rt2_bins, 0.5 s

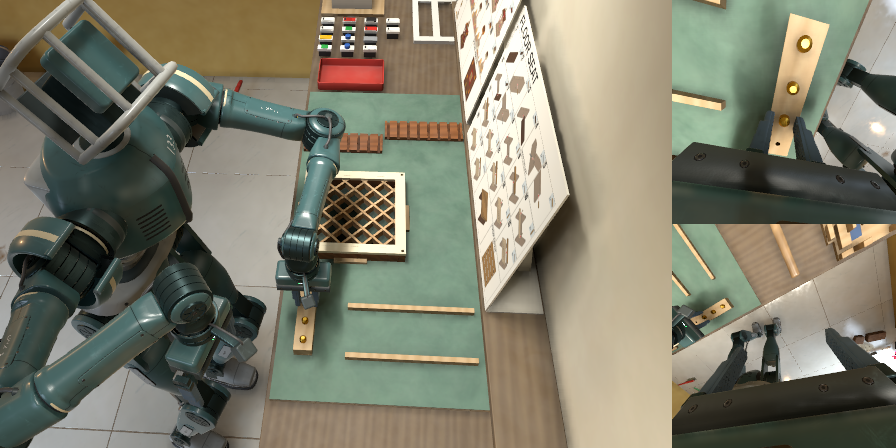R 360 -298 1188, 0 0 -100, 0 -100 0, 110. L 390 9 901, 0 1 -100, -97 -24 0, 28. Base. Camera 682 -624 2057, -20 58 -79, 95 30 -2

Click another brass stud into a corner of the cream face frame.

0 128 128 128 128 128 128 0 128 128 128 128 128 128 255 128 128 128
